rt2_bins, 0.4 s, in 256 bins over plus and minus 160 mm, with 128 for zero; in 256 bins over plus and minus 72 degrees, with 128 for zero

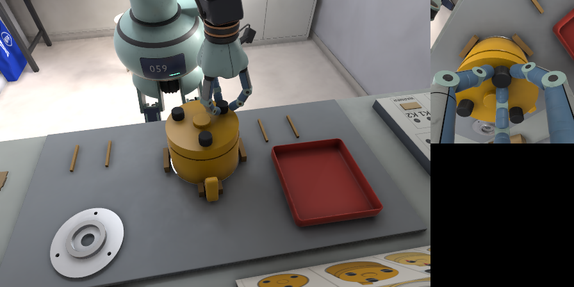R 441 131 146, 0 0 -100, 97 22 0, 25, tips 0 -21 145, 18 10 146, -18 10 145. Base. Camera 881 52 518, -66 9 -74, 16 99 -2

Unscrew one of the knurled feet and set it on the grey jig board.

0 128 128 128 129 128 37 213 128 128 128 128 128 128 129 127 128 128 128 128
